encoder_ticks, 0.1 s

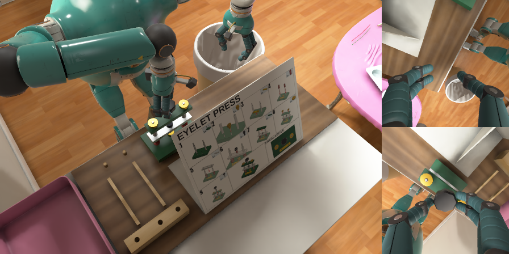R joints 154 57 -97 112 123 -80 129, 414 -49 208, 1 0 -100, 66 -75 0, 43, tips 0 -32 146, 12 28 147, -12 28 147. L joints 142 92 -83 129 -60 95 -90, 374 231 214, 0 0 -100, -93 -37 0, 46, tips 0 32 145, 12 -31 146, -12 -31 146. Torso joints 342. Base. Camera 834 -287 900, -40 31 -86, 60 80 1
3797,2696,950,3320,3445,1136,3516,43,0,-32,146,12,28,147,-12,28,147,3665,3098,1104,3518,1362,3123,1023,46,0,32,145,12,-31,146,-12,-31,146,342,0,0,2048

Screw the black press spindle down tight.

3743,2700,1018,3322,3417,1098,3217,49,0,-35,146,12,29,147,-12,31,147,3665,3098,1104,3518,1362,3123,1022,46,0,31,145,12,-31,146,-12,-31,146,342,0,0,2048
